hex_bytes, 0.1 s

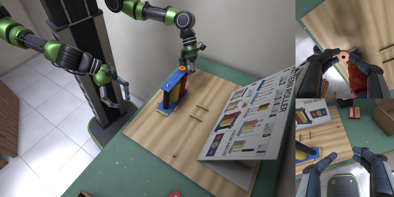R -122 516 403, 48 70 -53, -74 0 -67, 38, tips 0 -28 146, 12 27 147, -12 27 146. L 173 582 635, 1 100 0, 35 0 -93, 19, tips 0 17 144, 12 -19 146, -12 -19 146. Base. Camera 687, -3 78 62, 100 4 0

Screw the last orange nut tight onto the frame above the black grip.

800800800800800800B378008008008008008008008008007FC7FD6C78097EA85AF7B800800800800800800800800800800800800
